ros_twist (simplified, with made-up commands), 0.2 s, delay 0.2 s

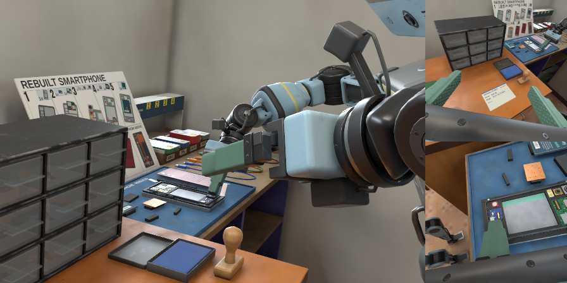R 523 -203 41, 14 68 -72, 98 -21 0, 0. L 370 446 289, 64 -64 -42, -74 -66 -13, 110. Base. Camera 340 923 419, 17 -96 -22, -97 -20 10

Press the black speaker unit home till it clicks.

right_twist: {linear: {x: -0.002, y: 0.001, z: -0.016}, angular: {x: 0.00, y: 0.00, z: 0.00}}
right_gripper: {position: 0.000}
left_twist: {linear: {x: 0.000, y: 0.000, z: 0.000}, angular: {x: 0.00, y: 0.00, z: 0.00}}
left_gripper: {position: 0.110}
cmd_vel: {linear: {x: 0.000, y: 0.000}, angular: {z: 0.00}}
